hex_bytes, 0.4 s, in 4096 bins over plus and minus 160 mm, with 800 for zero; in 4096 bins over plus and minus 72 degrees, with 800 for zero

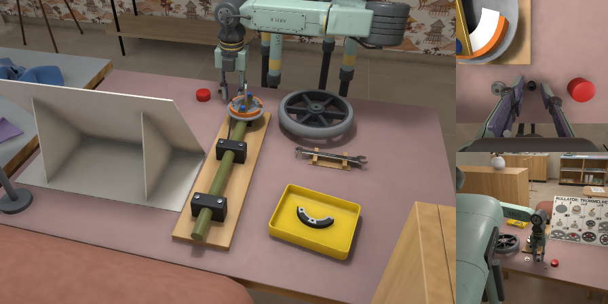R -3 628 965, 0 100 0, -97 0 26, 32. Base. Camera 1459, -2 66 75, 100 3 0

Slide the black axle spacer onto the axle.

8017FF87F800800800FFF800800800
